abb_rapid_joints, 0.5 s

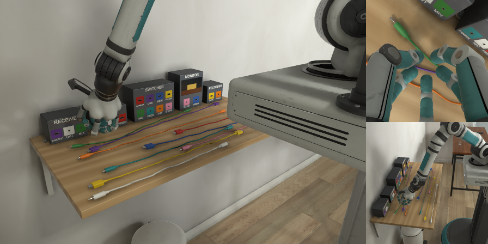R joints -34 46 106 82 -19 56, 620 288 997, 57 1 -82, -25 -95 -18, 26, tips 0 -21 147, 20 -6 147, 12 17 147, -13 17 147, -20 -7 147. Torso joints 862. Base. Camera -161 588 1336, 71 -59 -38, -63 -77 1
MoveAbsJ [-34.4,46.2,106.3,81.8,-18.6,55.8], vmax, fine, tool0;
g_MoveTo 26.1;
Set_thumb [0.0,-20.9,146.5];
Set_index [20.2,-6.5,146.5];
Set_middle [12.4,16.7,146.9];
Set_ring [-13.3,16.9,146.7];
Set_little [-20.1,-6.6,146.5];
Set_torso [862.0];
Set_base [0.0,0.0,0.0];

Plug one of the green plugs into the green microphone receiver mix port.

MoveAbsJ [-32.7,45.4,106.5,81.1,-14.5,51.1], vmax, fine, tool0;
g_MoveTo 26.8;
Set_thumb [0.0,-21.0,146.5];
Set_index [20.2,-6.7,146.2];
Set_middle [12.8,17.1,146.9];
Set_ring [-12.2,17.0,146.7];
Set_little [-20.5,-6.6,146.6];
Set_base [0.1,0.0,0.0];
